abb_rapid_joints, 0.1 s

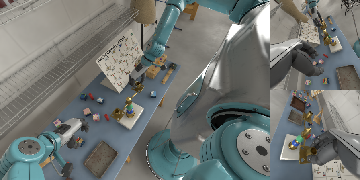R joints 94 25 -133 109 29 -24 69, 388 -45 252, 0 0 -100, 52 85 0, 23, tips 15 25 124, 24 64 126, 7 62 126. L joints 88 77 -101 101 119 -53 -61, 401 340 363, 0 0 -100, -33 94 0, 40, tips 15 -19 124, 24 -74 126, 6 -74 125. Torso joints 498. Base. Camera 145 347 875, 31 -46 -83, -85 -52 -3
T_ROB_R: MoveAbsJ [93.8,25.2,-133.0,109.1,28.6,-23.8,69.4], vmax, fine, tool0;
T_ROB_R: g_MoveTo 22.6;
T_ROB_R: Set_thumb [15.2,25.3,124.2];
T_ROB_R: Set_index [23.8,63.5,125.7];
T_ROB_R: Set_middle [6.6,62.2,125.6];
T_ROB_L: MoveAbsJ [87.7,77.0,-100.9,100.9,119.0,-53.4,-60.5], vmax, fine, tool0;
T_ROB_L: g_MoveTo 39.8;
T_ROB_L: Set_thumb [15.5,-19.4,124.4];
T_ROB_L: Set_index [23.6,-74.3,125.7];
T_ROB_L: Set_middle [6.4,-74.0,125.3];
Set_torso [498.2];
Set_base [0.0,0.0,0.0];

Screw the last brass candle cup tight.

T_ROB_R: g_MoveTo 3.9;
T_ROB_R: Set_thumb [18.2,55.3,114.2];
T_ROB_R: Set_index [21.8,48.5,120.7];
T_ROB_R: Set_middle [5.6,50.2,119.6];
T_ROB_L: g_MoveTo 40.0;
T_ROB_L: Set_thumb [15.3,-19.5,124.3];
T_ROB_L: Set_index [23.6,-74.1,125.7];
T_ROB_L: Set_middle [5.8,-73.4,125.2];
Set_base [0.0,-0.1,0.0];
